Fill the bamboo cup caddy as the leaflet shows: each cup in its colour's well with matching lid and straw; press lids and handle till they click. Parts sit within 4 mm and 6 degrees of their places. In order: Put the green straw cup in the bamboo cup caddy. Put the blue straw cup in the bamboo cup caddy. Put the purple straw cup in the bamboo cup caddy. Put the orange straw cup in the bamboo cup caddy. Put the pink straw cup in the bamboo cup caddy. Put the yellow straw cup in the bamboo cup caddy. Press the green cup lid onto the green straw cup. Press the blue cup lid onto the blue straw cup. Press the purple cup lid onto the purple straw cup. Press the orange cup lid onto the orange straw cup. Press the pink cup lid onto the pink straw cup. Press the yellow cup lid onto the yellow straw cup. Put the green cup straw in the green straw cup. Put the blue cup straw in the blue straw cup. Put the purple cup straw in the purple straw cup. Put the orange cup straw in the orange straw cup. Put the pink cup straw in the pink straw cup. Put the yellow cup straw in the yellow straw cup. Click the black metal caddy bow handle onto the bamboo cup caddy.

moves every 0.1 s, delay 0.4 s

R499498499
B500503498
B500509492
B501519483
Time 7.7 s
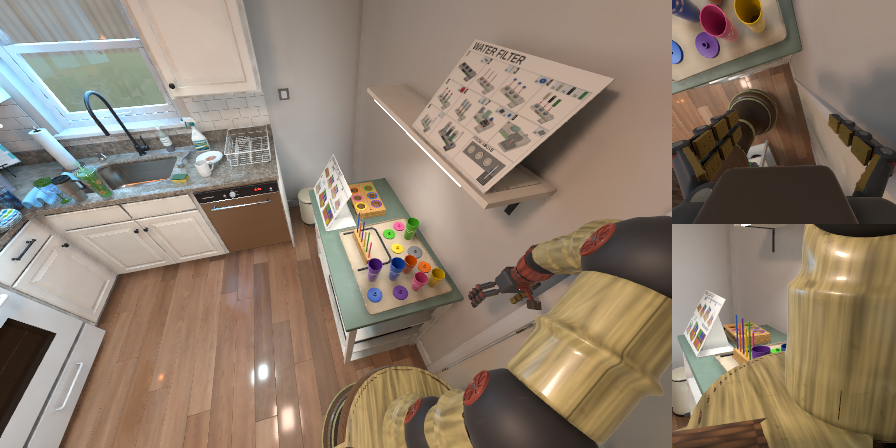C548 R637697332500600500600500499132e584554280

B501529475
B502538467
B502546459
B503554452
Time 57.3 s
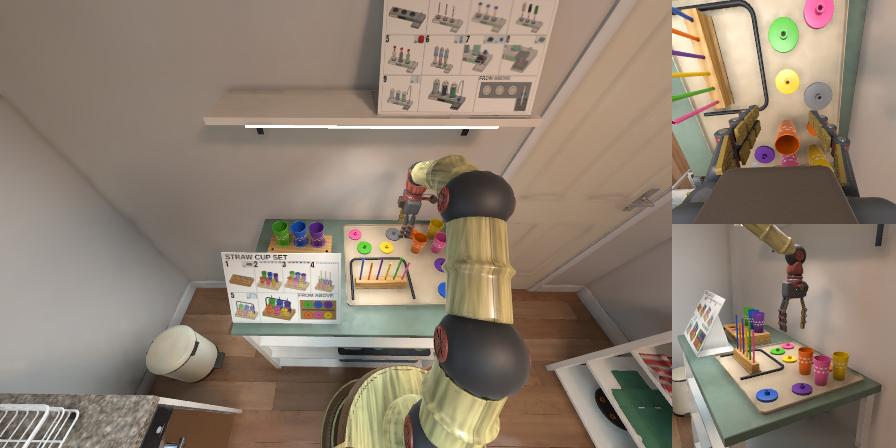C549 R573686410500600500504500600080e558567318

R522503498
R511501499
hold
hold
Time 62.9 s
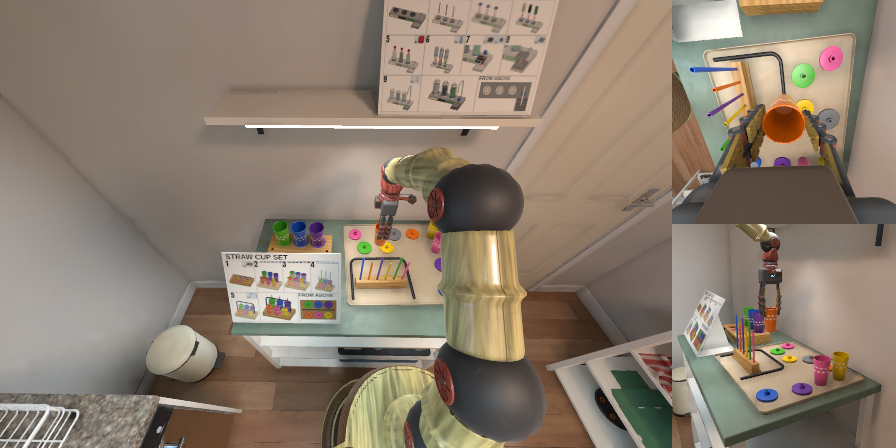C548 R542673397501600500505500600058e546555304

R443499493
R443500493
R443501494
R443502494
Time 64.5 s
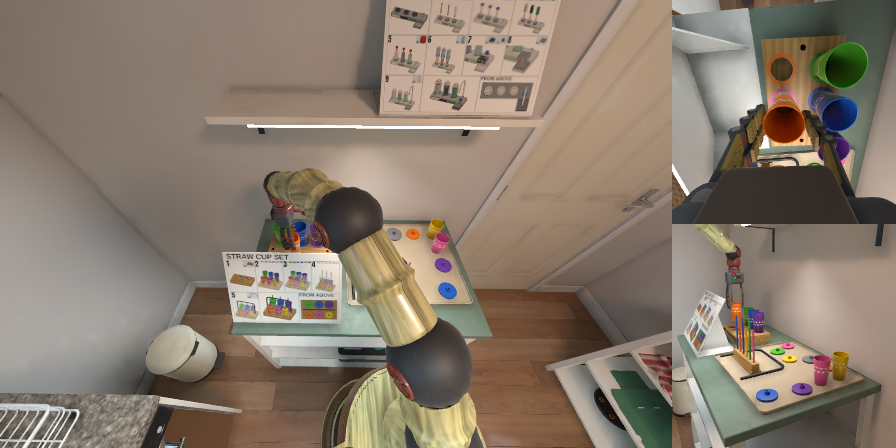C548 R448683389501600500505500600058e502570310

R492504499
hold
hold
hold
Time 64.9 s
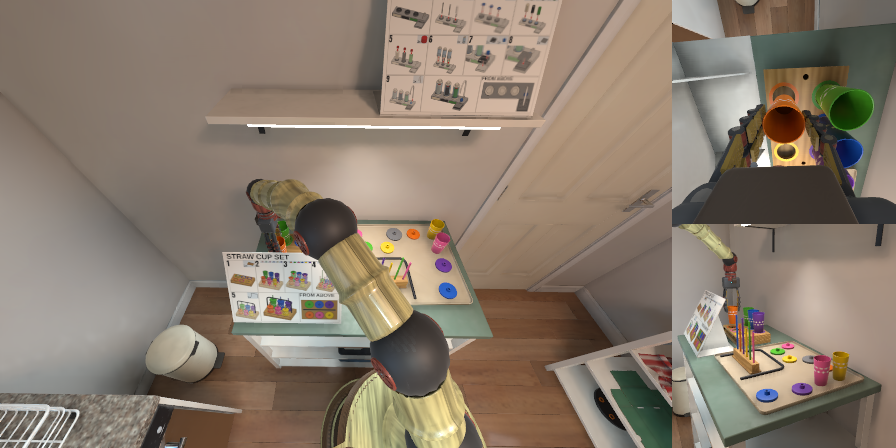C549 R437689389501600500505500600058e496576311

hold
hold
hold
R502498499
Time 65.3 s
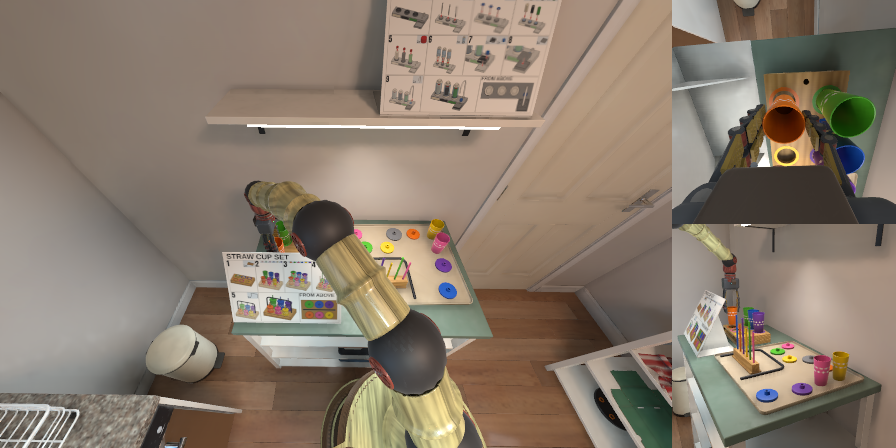C549 R435690389500600500505500600058e495578312

R503497499
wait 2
R501498499
hold
R500501499
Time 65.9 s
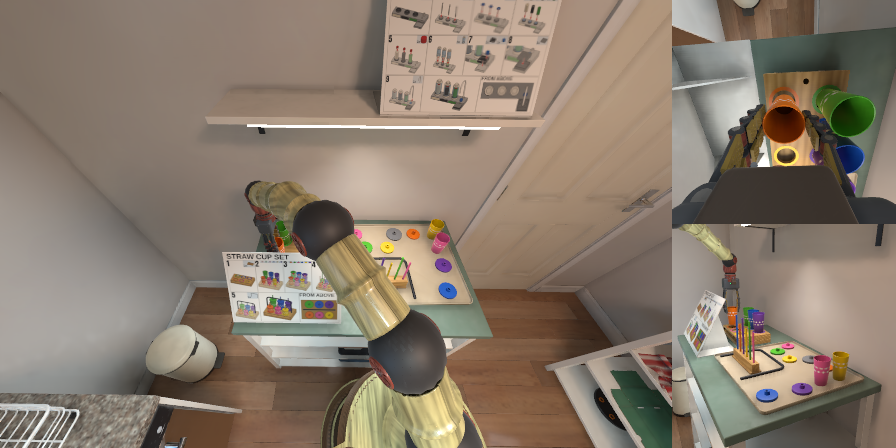C549 R436690389500600500505500600058e495578312

R500505498
R500510498
R500513498
R501515499
R501515498
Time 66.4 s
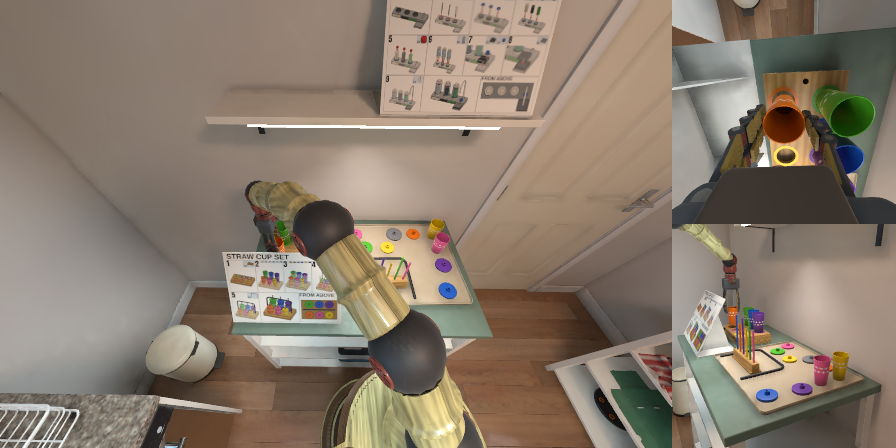C548 R435691389500600500505500600058e495578312

R502514499
R501513498
R502510498
hold
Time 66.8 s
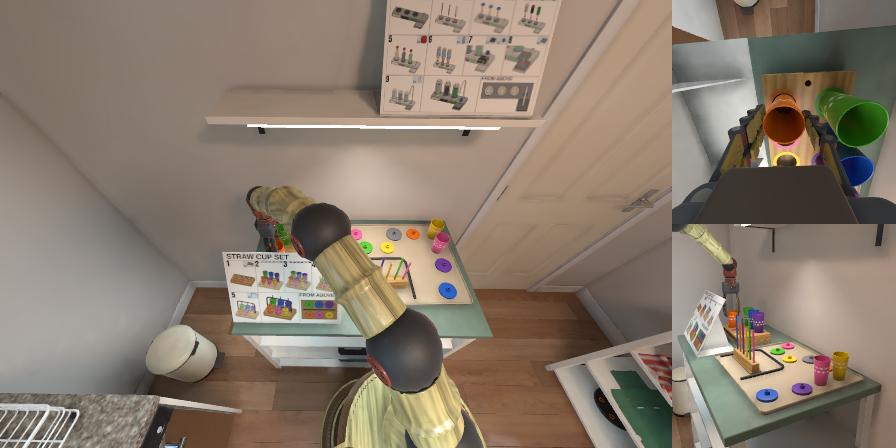C549 R435698389500600500505500600058e494581314

R501499499
hold
hold
R501499499500500500519
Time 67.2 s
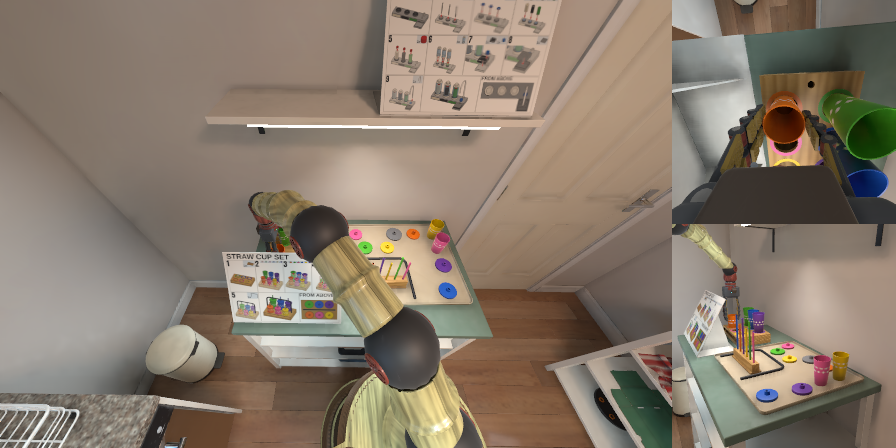C549 R435702389500600500505500600058e493583314

hold
hold
hold
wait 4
R501497499
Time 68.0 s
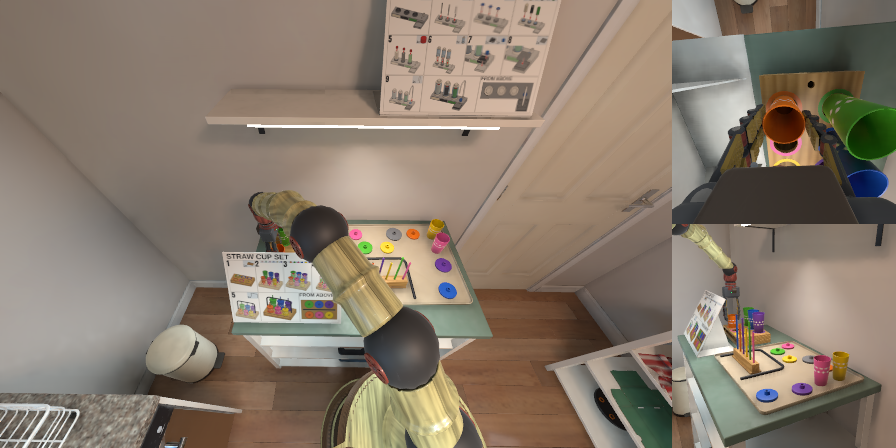C548 R435702389500600500505500600058e493584315

hold
hold
hold
hold
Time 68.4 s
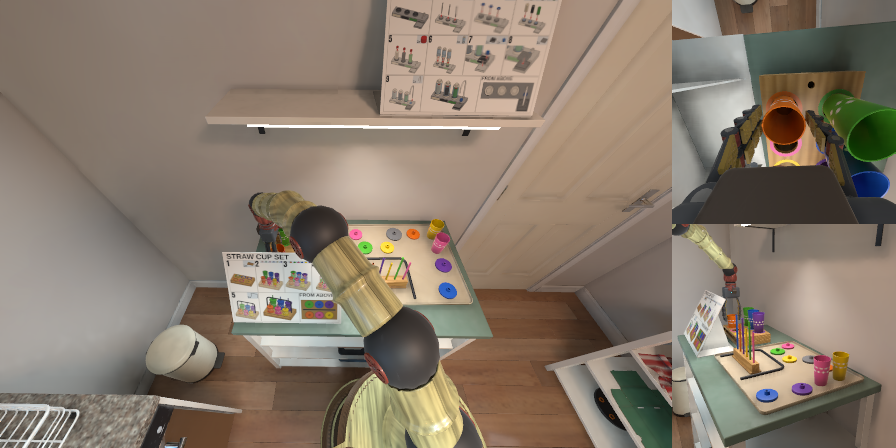C549 R435702389500600500505500600078e493584315

hold
R501483499
R502467499500500500503
R508451499500502500500
R518449497500503500500
R532452498500505500500
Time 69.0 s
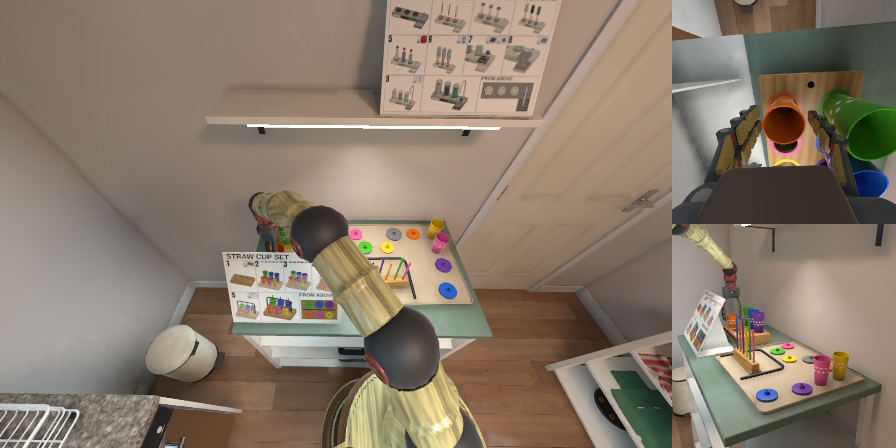C549 R435702389500600500505500600077e493584315

R543460499500505500500
R553471500499505500500
R556478501499505500500
R558486502499506499500
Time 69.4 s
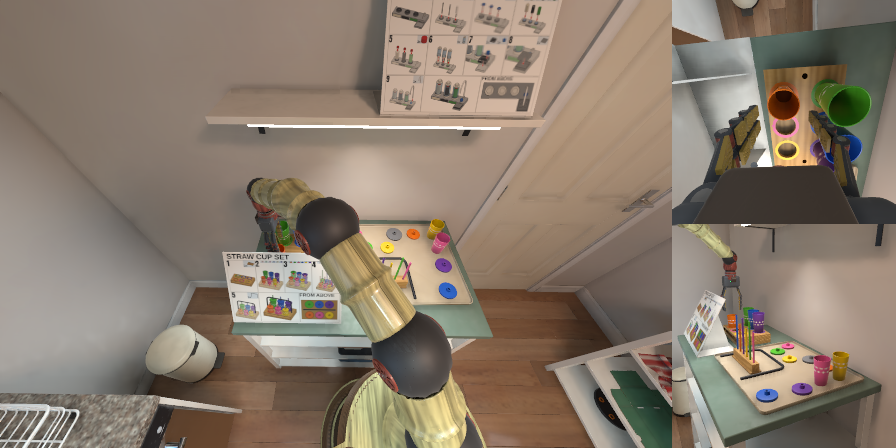C548 R441682389500600501508499600080e500572309

R559489503500506499500
R559493503500506499500
R560495504500506499500
R560498504500507499500
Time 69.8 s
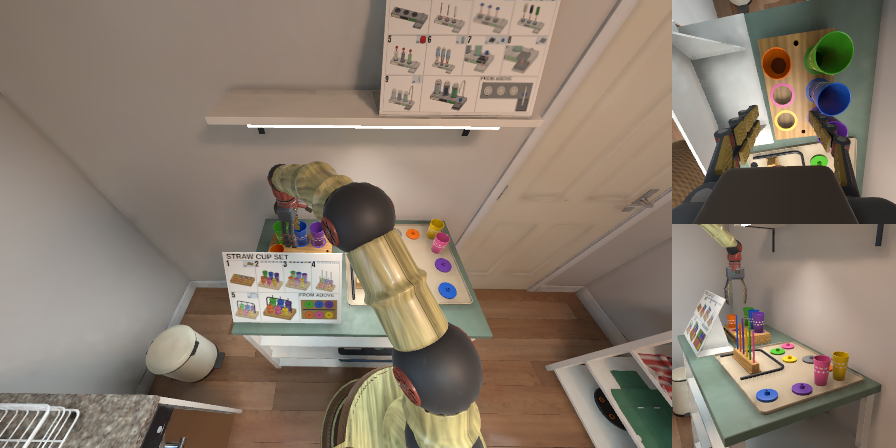C548 R459674390499600500514500599080e509564306

R560500505500507499500
R560502505500507499500
R559503506500506499500
R559504506500506500500
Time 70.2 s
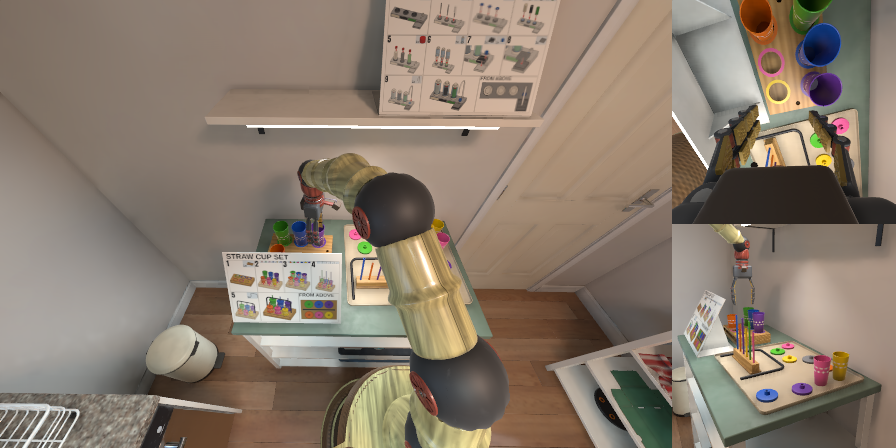C548 R483672392500600500523500597080e520558304

R559504506500507500500
R560505506500507499500
R559506507500507499500
R558507507500507499500
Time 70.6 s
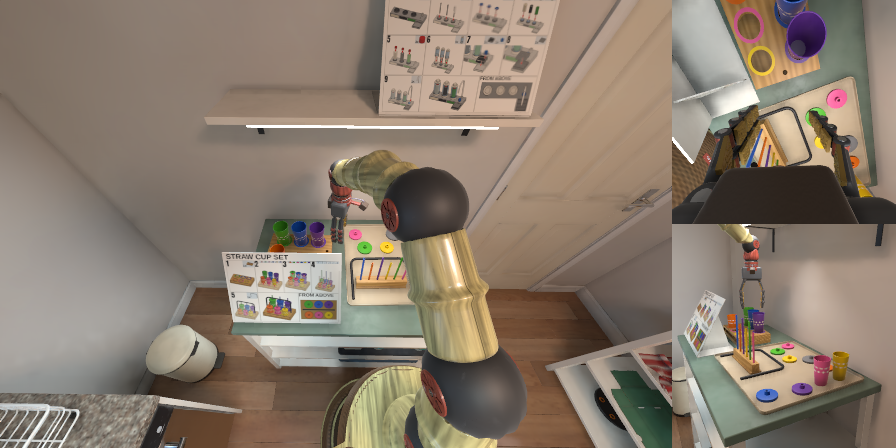C548 R506673394500600500532500595080e530556303

R558508507500507499500
R558508507500507499500
R558508508500507499500
R558509508501506499500
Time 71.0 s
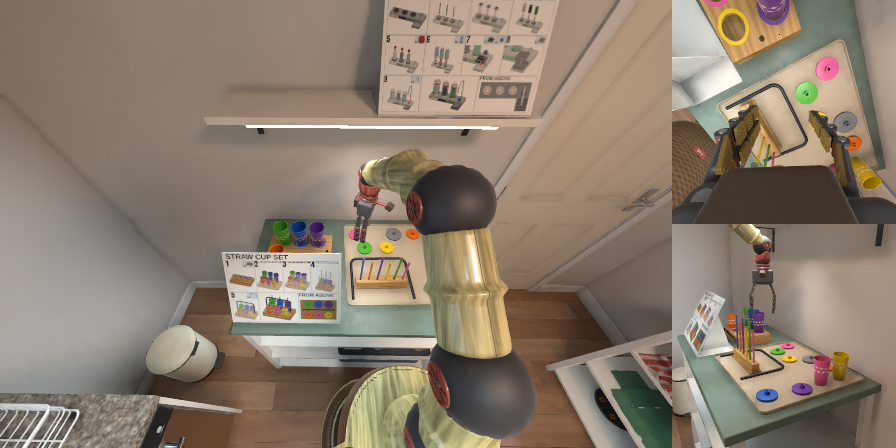C548 R529676397499600500541500591080e539556305

R558509508501506499500
R558509507501506500500
R558509507500507500500
R558509508500506499500
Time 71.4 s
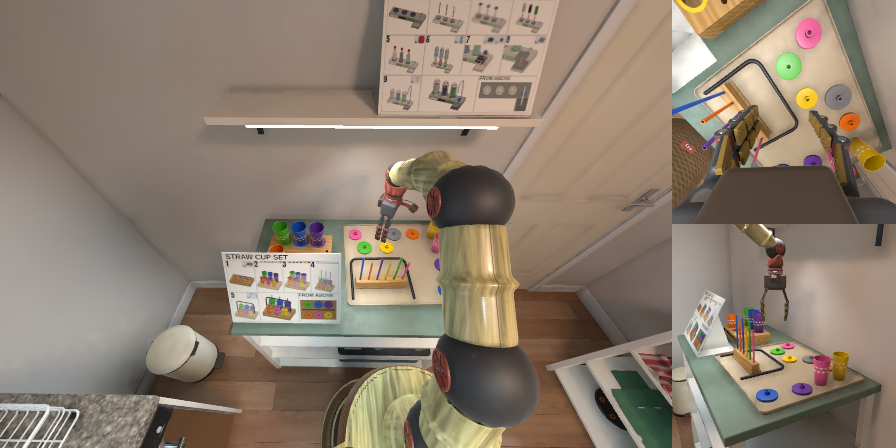C549 R555681401500600500550501587080e550559310

R558509508500506499500
R558509507501506499500
R558509507501506499500
R556508507501505499500
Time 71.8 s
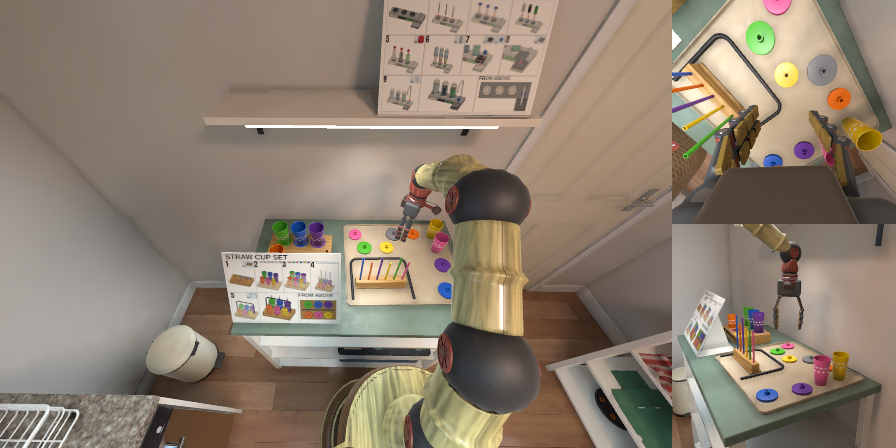C549 R575684404499600499557501582080e558563313

R554507506500504499500
R548505505500504499500
R540504503501503499500
R530501503501503499500
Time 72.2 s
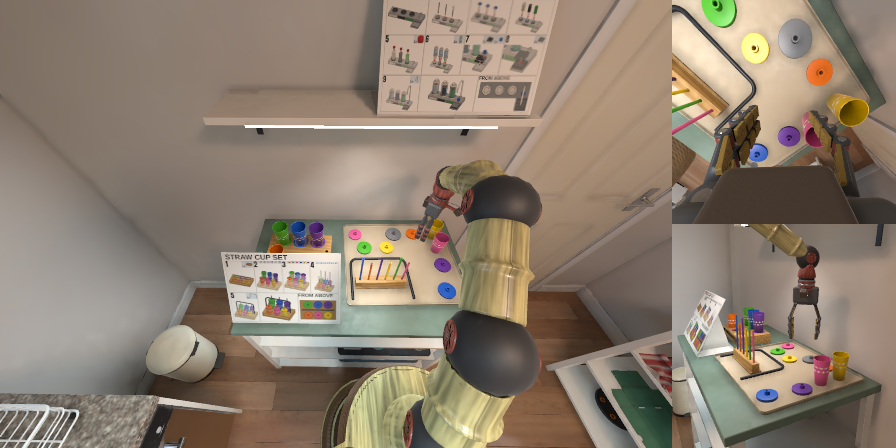C549 R598689408499600500563501578080e569569318

R520500501
R510499500
hold
hold
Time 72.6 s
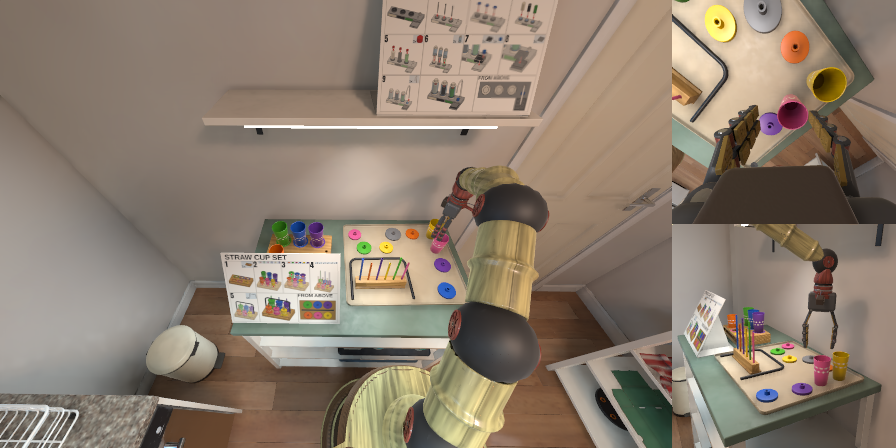C549 R617692410499600500567501574080e580578321

hold
R499498499
hold
R498498499
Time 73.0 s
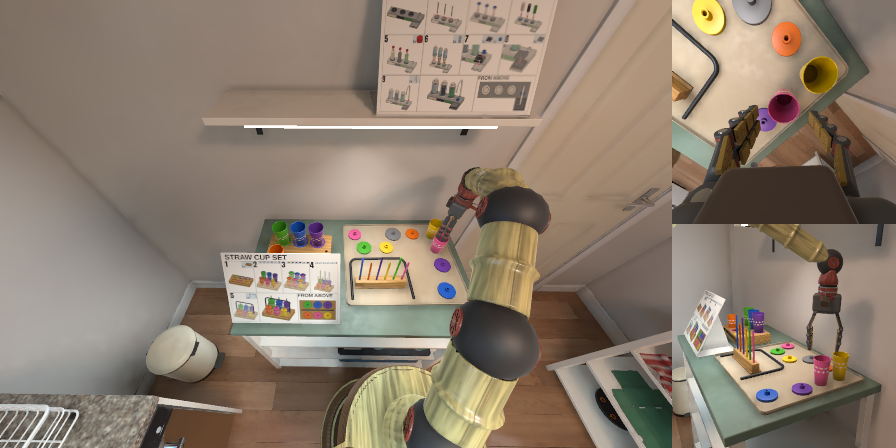C549 R620692410500600500568500574080e582579322

hold
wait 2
R498510499
R497522499
R497531499
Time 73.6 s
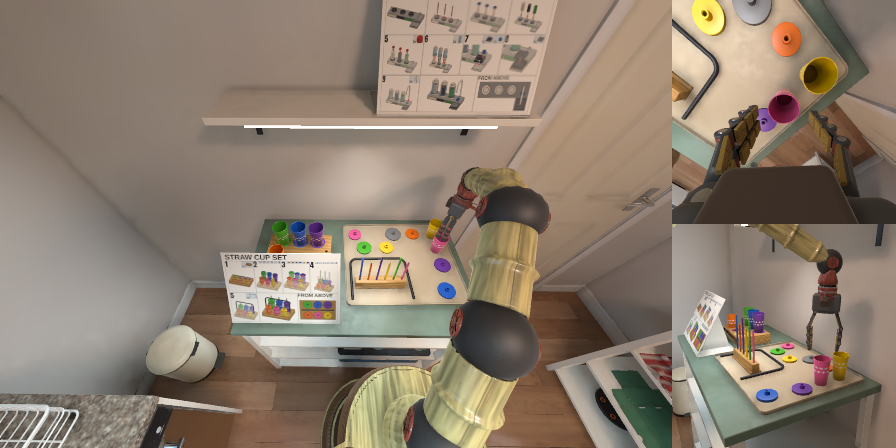C549 R620692410500600500568500574080e581579322

R498529500
R498523499
R498517498
R499507498
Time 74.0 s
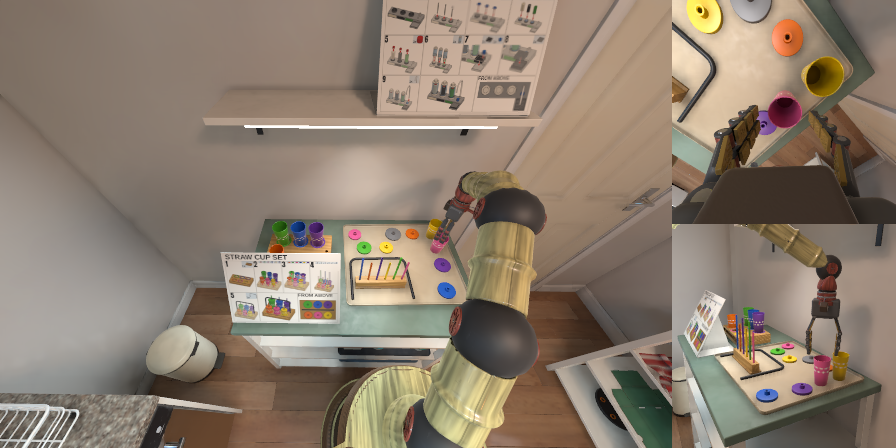C549 R620699411500600500568500574080e582582324

hold
hold
R499498499500500500471
hold
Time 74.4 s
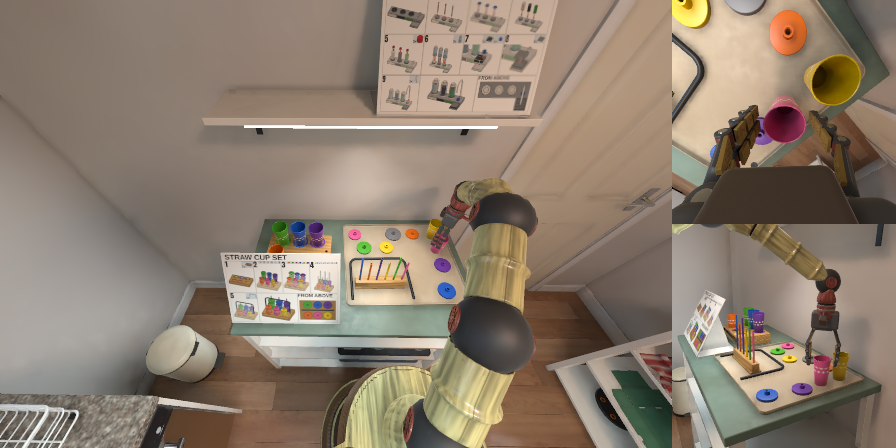C549 R619707410500600500568500574080e583586326

hold
hold
hold
hold
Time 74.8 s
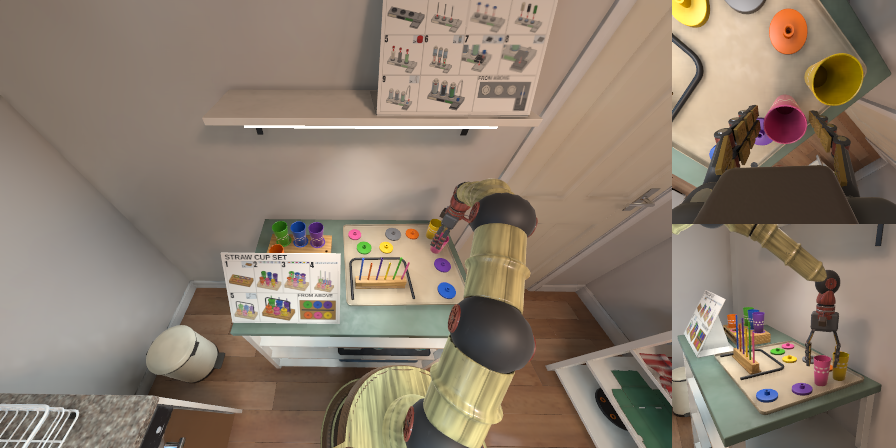C549 R619708411500600500568500574080e583586326

hold
hold
R499498499
R499498499500500500492
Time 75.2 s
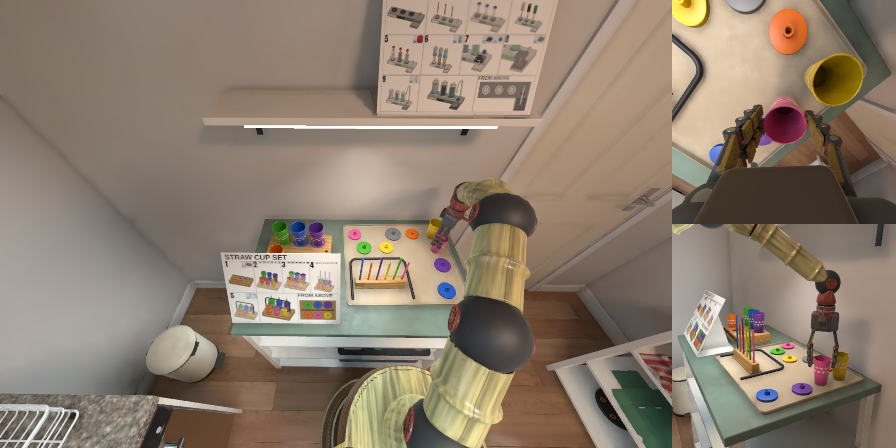C549 R619708411500600500568500574059e583586326

hold
hold
hold
hold
hold
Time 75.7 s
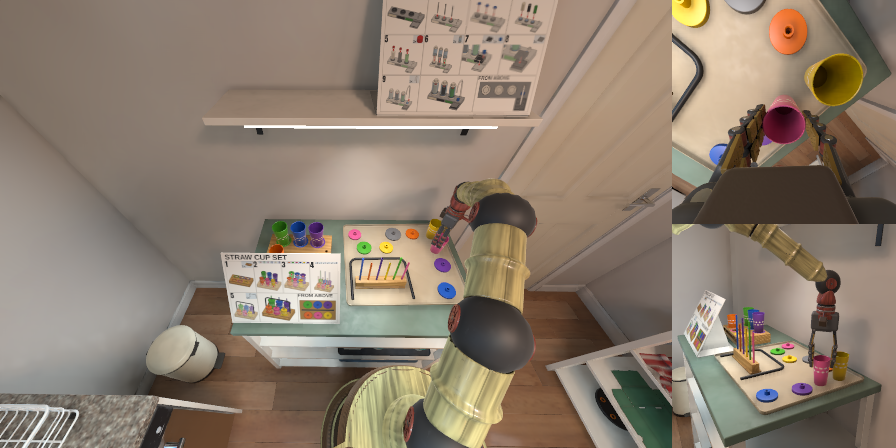C549 R619708411500600500568501574058e583586326

hold
R498483499
R496467498
R487452496501498499500
R475450492500496500500
R462455490500494500500
R454464488499494500500
R447473487499494500500
R445477488499494501500
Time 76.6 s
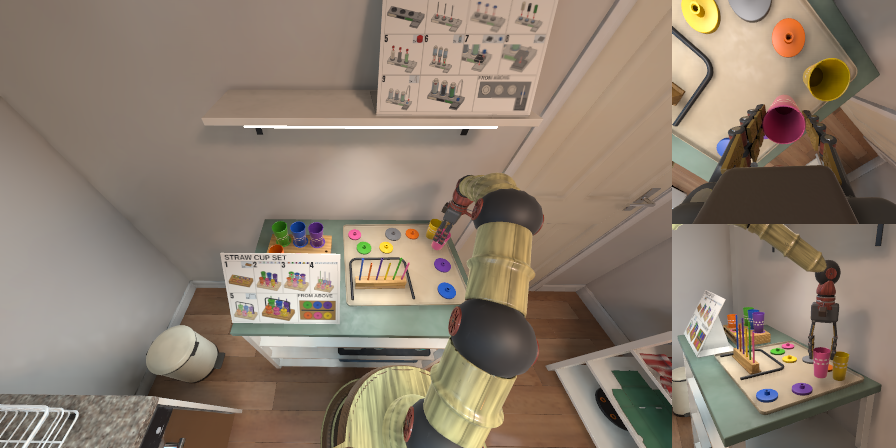C549 R616695409500600501566499575058e578576320

R443481487499493501500
R443483487499493501500
R442485488499493500500
R441487489500493501500
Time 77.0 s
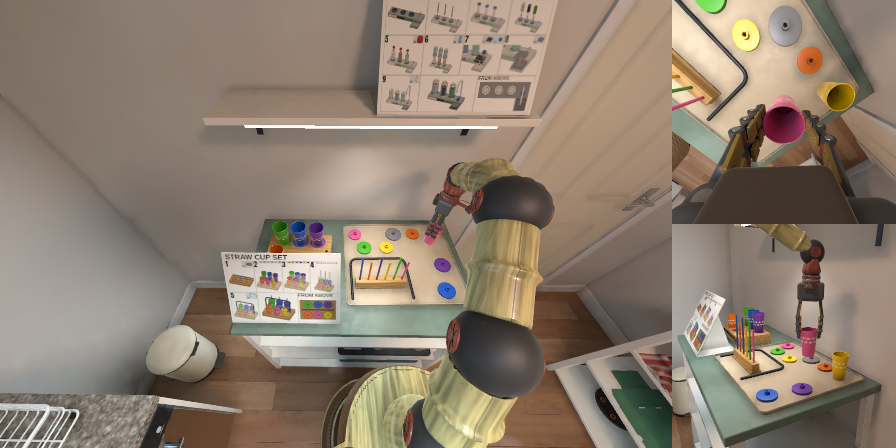C549 R601683406501600501561499579058e571567315

R440489489500493501500
R441490489500493501500
R442491490499492500500
R442493490499492501500
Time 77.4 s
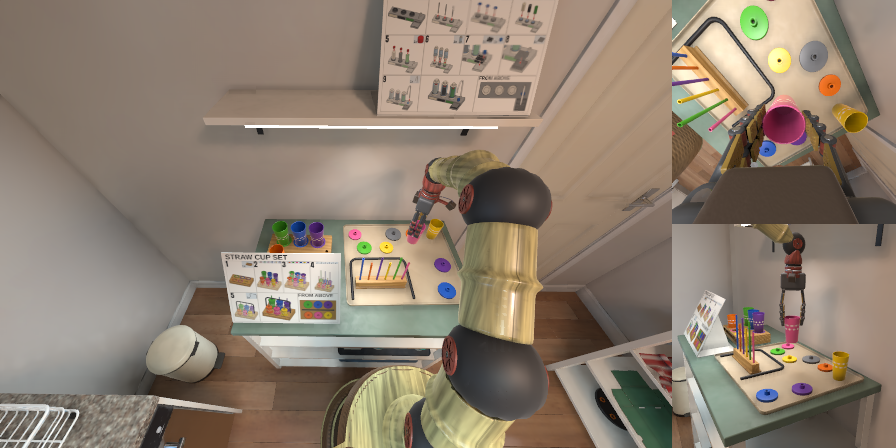C548 R576675401501600500552499585058e557558308

R441495491500493501500
R441495492500493501500
R441496492500492501500
R442498492500492501500
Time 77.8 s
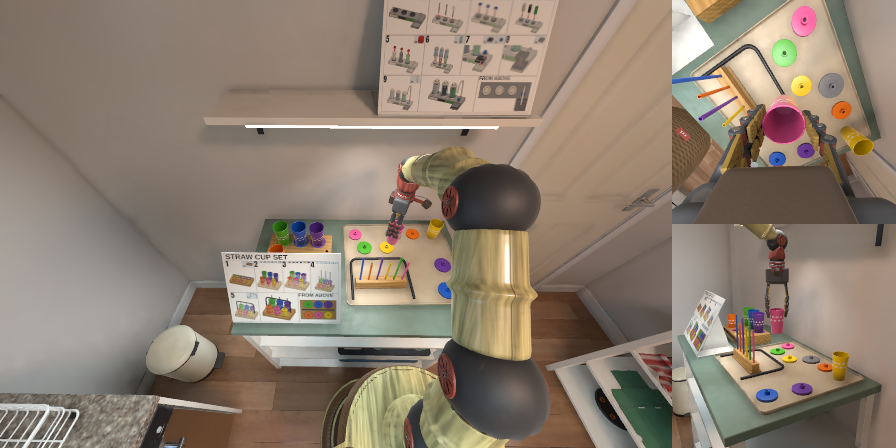C548 R555672398501600500544499590058e550554304

R442501492500493501500
R442502492500493501500
R442504493500493501500
R442506494500493501500
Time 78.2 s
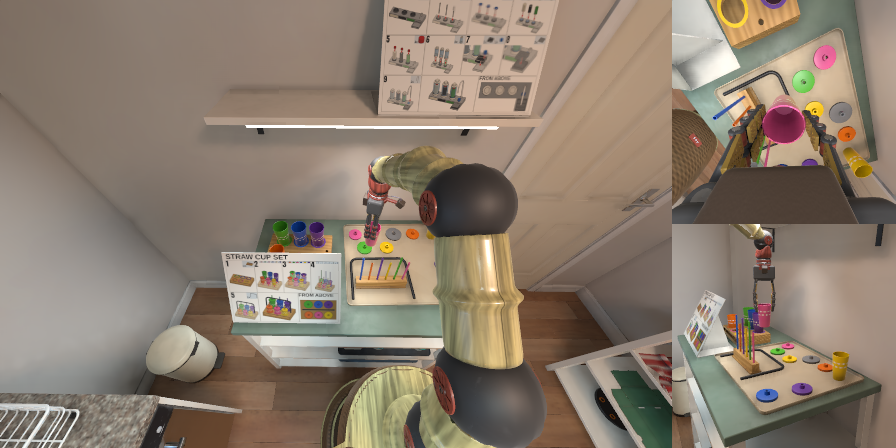C548 R528671394501600500533500594058e538553301

R443509494500493501500
R443510495500493501500
R444513495500493501500
R444515495500493501500
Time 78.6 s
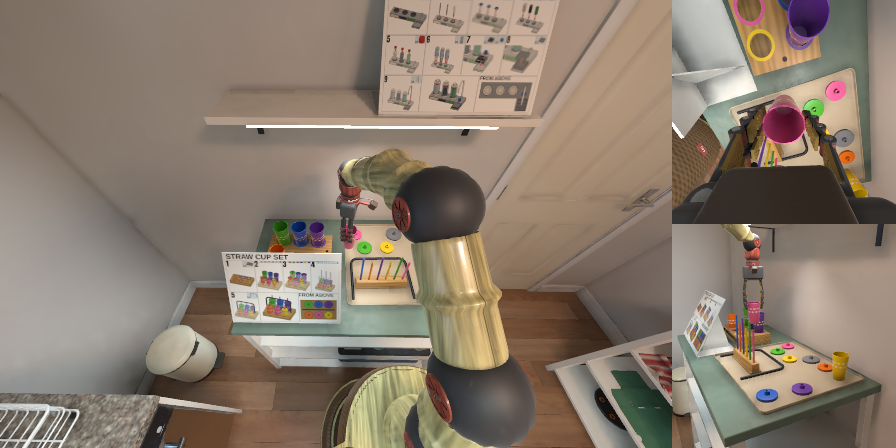C548 R505673392501600500524500597058e529555302

R446519495500494501500
R449520496501495501500
R456520497501496501500
R464518497501496501500
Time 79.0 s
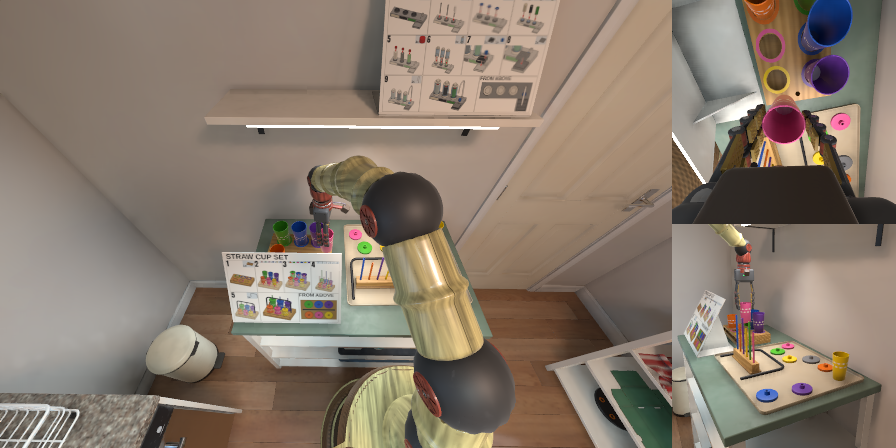C548 R485677390501600500516500599058e521558304

R474514498500497501500
R482510498500498501500
R491504499
hold
